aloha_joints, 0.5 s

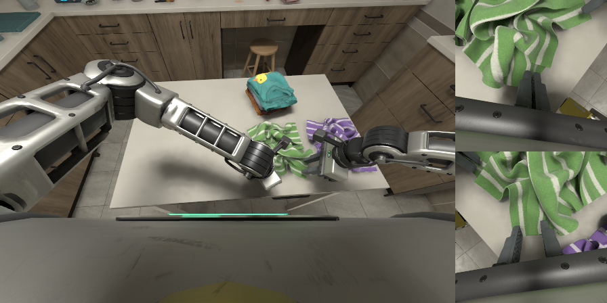R joints 80 82 -120 131 -120 45 -13, 295 -261 871, 17 25 -95, 94 -34 8, 30. L joints 73 -1 -113 106 -133 61 58, 274 -127 856, 17 -33 -93, -89 -45 0, 2. Torso joints 479. Base. Head 0 62. Camera 104 0 1333, 47 0 -88, 0 -100 0
[1.279, -0.015, -1.981, 1.850, -2.317, 1.062, 1.018, 0.02, 1.400, 1.423, -2.092, 2.284, -2.102, 0.781, -0.232, 0.27, 0.479, 0.000, 0.000, 0.000, -0.001, 1.083]

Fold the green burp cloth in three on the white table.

[1.278, -0.016, -1.982, 1.847, -2.317, 1.062, 1.018, 0.00, 1.367, 1.399, -2.101, 2.259, -2.146, 0.751, -0.203, 0.27, 0.479, 0.000, 0.000, 0.000, -0.001, 1.082]
